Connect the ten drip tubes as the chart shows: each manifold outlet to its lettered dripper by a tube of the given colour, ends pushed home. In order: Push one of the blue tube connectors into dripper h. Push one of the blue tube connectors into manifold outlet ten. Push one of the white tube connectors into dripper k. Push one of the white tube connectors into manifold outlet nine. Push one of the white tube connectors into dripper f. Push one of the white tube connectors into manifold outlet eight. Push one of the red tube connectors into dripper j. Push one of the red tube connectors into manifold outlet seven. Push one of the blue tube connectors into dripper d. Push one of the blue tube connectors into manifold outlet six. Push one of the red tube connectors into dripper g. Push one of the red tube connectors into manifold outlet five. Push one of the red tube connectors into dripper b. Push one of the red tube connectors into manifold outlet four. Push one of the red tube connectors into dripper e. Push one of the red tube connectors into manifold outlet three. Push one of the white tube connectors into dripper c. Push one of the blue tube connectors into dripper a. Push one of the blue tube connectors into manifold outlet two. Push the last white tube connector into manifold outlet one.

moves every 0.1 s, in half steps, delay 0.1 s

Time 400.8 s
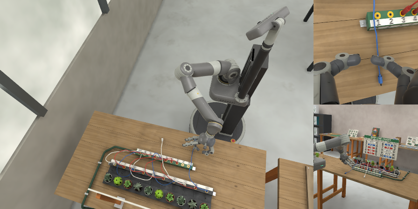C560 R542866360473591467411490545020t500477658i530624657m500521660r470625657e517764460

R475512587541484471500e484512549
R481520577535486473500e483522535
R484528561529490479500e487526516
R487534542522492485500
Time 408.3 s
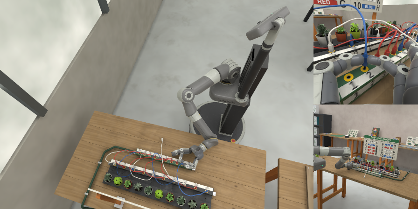C560 R509871337419506441441500581005t500484658i530595676m500512661r470595676e520802438

R500508502
R500506502
hold
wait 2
R500508502
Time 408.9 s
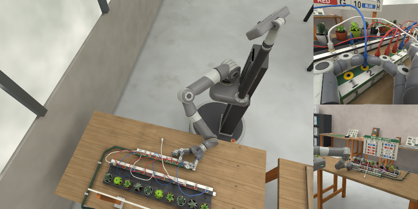C560 R509871337419506441441500581005t500484658i530595676m500512661r470595676e520803437

R500512502
R500514500
R500518502
R500520502
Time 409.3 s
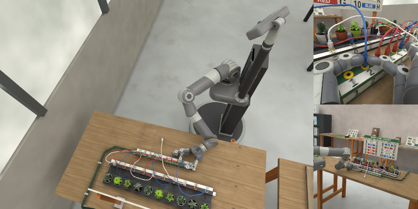C560 R509872337419506441441500581005t500484658i530595676m500512661r470595676e520804437

R500524502
R500526502
R498528500
hold
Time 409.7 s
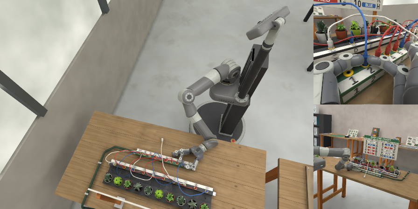C560 R509874337419505441441500581005t500484658i530595676m500513661r470595676e520805437

hold
R498510502t500508495m500485492
R498500502t500500501m500499500
R498498500t500498500m500501500
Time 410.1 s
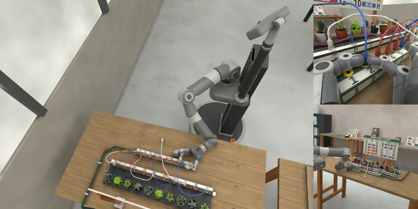C560 R509874337419506441441500581005t500484658i530595676m500512661r470595676e520805437

R498498500t500497500m500503500
Rt500496500m500504500
Rt500492500i500508496m500509500r500508496
Rt500492500i500519490r500517491
